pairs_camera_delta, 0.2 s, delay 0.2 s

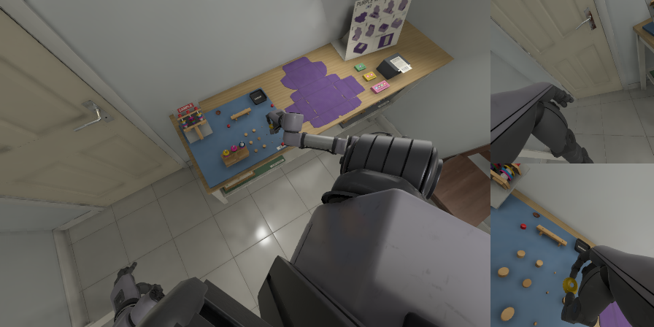R 141 -194 915, 1 31 95, -35 -89 29, 13, tips 15 25 109, 22 64 110, 5 43 68, -12 41 61, -27 39 55. L -347 392 602, 0 32 95, 86 49 -16, 96, tips 15 12 123, 26 -105 124, 5 -106 125, -16 -106 122, -40 -102 103. Base. Camera 1710, 0 -31 -95

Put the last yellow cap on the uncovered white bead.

R: position x=-73 y=+32 z=-53 rotation rx=-0.3 ry=-7.8 rz=-23.0 grip=-2 thumb thumb_x=+1 thumb_y=+2 thumb_z=-1 index index_x=+0 index_y=-3 index_z=-1 middle middle_x=+0 middle_y=+0 middle_z=+0 ring ring_x=+0 ring_y=+0 ring_z=+1 little little_x=+0 little_y=-1 little_z=+1 | L: position x=+0 y=+0 z=+0 | base forward=+0 left=+0 turn_left=+0.0
